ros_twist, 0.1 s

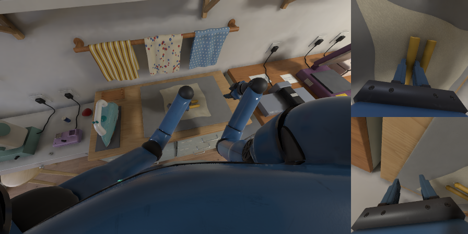R 497 -462 963, 55 0 -84, -54 77 -35, 50. L 500 -153 882, 23 0 -97, 97 0 23, 21. Base. Camera 93 -15 1548, 47 -11 -88, -23 -97 0

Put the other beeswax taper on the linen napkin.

right_twist: {linear: {x: 0.000, y: 0.000, z: 0.000}, angular: {x: 0.00, y: 0.00, z: 0.00}}
right_gripper: {position: 0.050}
left_twist: {linear: {x: 0.003, y: 0.004, z: 0.000}, angular: {x: -0.02, y: -0.03, z: 0.01}}
left_gripper: {position: 0.036}
cmd_vel: {linear: {x: 0.000, y: 0.000}, angular: {z: 0.00}}
